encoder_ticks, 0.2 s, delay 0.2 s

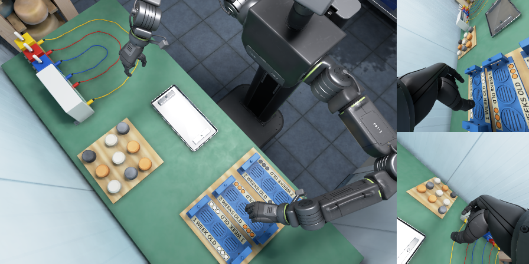R joints -21 128 26 118 91 -48 55, 500 -269 315, 0 0 -100, 100 0 0, 30, tips 13 10 104, 13 68 105, 5 37 62, -8 34 55, -18 33 50. L joints 108 84 -112 105 110 -44 -52, 503 365 195, 28 8 -96, -52 85 -8, 30, tips 13 -10 105, 13 -69 105, 5 -37 63, -8 -34 56, -18 -33 50. Torso joints 739. Base. Camera 639 209 1123, -18 -20 -96, -76 65 1
1813,3508,2341,3393,3089,1500,2670,30,13,10,104,13,68,105,5,37,62,-8,34,55,-18,33,50,3272,3005,770,3240,3301,1552,1453,30,13,-10,105,13,-69,105,5,-37,63,-8,-34,56,-18,-33,50,739,0,0,2048

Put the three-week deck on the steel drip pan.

1813,3508,2341,3393,3089,1500,2670,30,13,10,104,13,69,105,5,37,63,-8,34,56,-18,33,50,3212,2994,805,3034,3539,1389,948,30,13,-10,105,13,-69,105,5,-37,63,-8,-34,56,-18,-33,50,739,0,0,2048
